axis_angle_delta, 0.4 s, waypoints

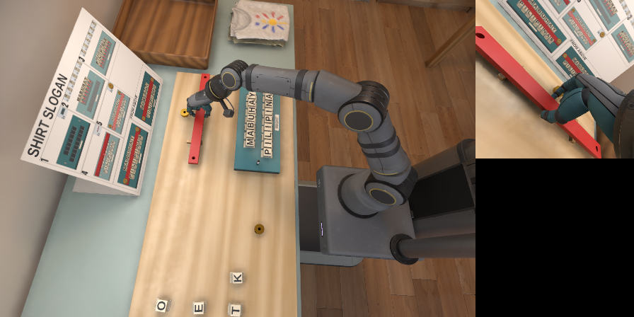R 606 -204 35, 0 0 -100, 100 0 0, 17, tips 12 18 105, 13 58 106, 5 37 62. Base. Camera 500 223 739, -4 -38 -93, -100 -7 7

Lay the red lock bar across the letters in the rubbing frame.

position: 0.0 0.0 1.2; rotation: 0.99 -0.11 -0.09 0.5; gripper: 0.0; thumb: 0.0 0.8 -0.1; index: 0.0 -0.5 -0.1; middle: 0.0 0.0 -0.5
base: 0.0 0.0 0.0
